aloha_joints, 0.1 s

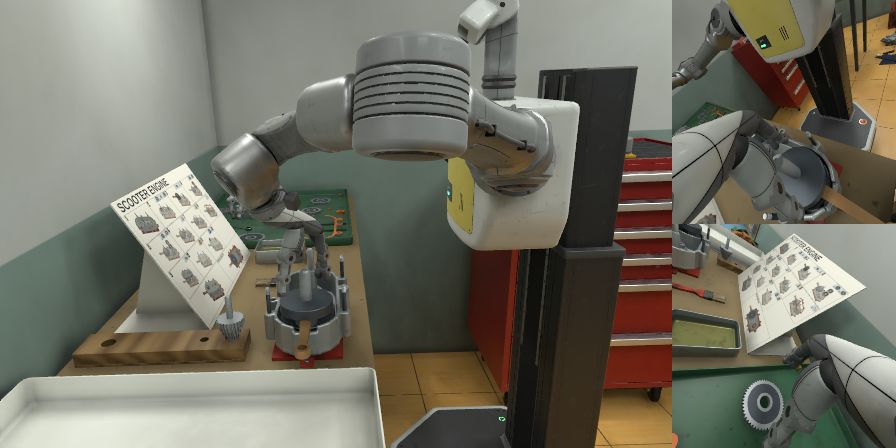R joints 42 73 -33 103 94 -62 -19, 643 -375 879, 0 1 -100, 63 77 1, 104, tips 9 -9 133, 26 110 136, 6 112 136, -11 43 71. L joints 90 79 -86 128 133 -65 -68, 439 220 912, -1 8 -100, 56 83 6, 86, tips 10 2 134, 27 -101 138, 6 -100 135, -11 -47 60. Torso joints 614. Base. Camera 367 969 1243, 2 -96 -30, -100 -1 -4
[1.576, 1.376, -1.494, 2.228, 2.319, -1.128, -1.193, 0.83, 0.010, 0.002, 0.134, 0.027, -0.101, 0.138, 0.006, -0.100, 0.135, -0.011, -0.047, 0.060, 0.729, 1.276, -0.581, 1.798, 1.647, -1.090, -0.323, 1.00, 0.009, -0.009, 0.133, 0.026, 0.110, 0.136, 0.006, 0.112, 0.136, -0.011, 0.043, 0.071, 0.614, 0.000, 0.000, 0.000]

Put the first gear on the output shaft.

[1.644, 1.450, -1.487, 2.252, 2.360, -1.095, -1.064, 0.94, 0.009, 0.006, 0.134, 0.026, -0.110, 0.136, 0.007, -0.109, 0.135, -0.011, -0.046, 0.065, 0.714, 1.245, -0.598, 1.772, 1.612, -1.061, -0.341, 0.93, 0.009, -0.001, 0.135, 0.026, 0.109, 0.136, 0.006, 0.109, 0.136, -0.011, 0.043, 0.071, 0.614, 0.000, 0.000, 0.000]
